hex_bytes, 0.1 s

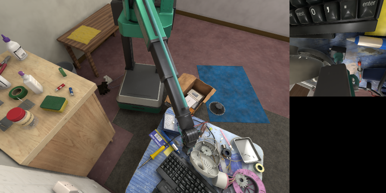R 247 871 186, 13 97 -19, -76 22 61, 0. Camera 1426, 0 84 55, 100 0 0

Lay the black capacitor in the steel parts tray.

7FF80A81C800800800FFF
